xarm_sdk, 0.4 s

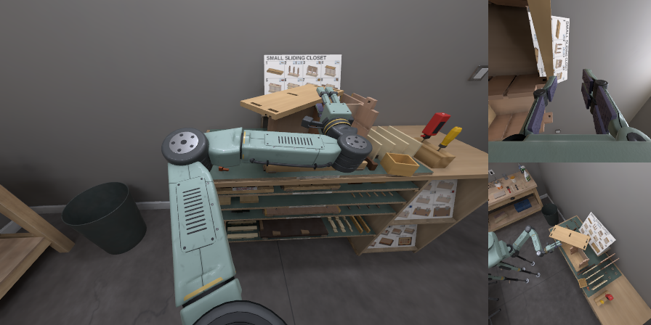R 777 -292 353, 97 -13 20, -20 5 98, 44. Base. Camera 243 -5 511, 80 -4 -60, -6 -100 0
arm.set_servo_cartesian([777.4, -291.7, 353.0, 78.2, 1.2, 82.3])
arm.set_gripper_position(311)
base.move(0.0, 0.0, 0.0)

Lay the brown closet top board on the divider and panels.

arm.set_servo_cartesian([808.3, -314.4, 335.5, 85.0, 1.5, 99.1])
base.move(0.1, 0.0, 0.0)
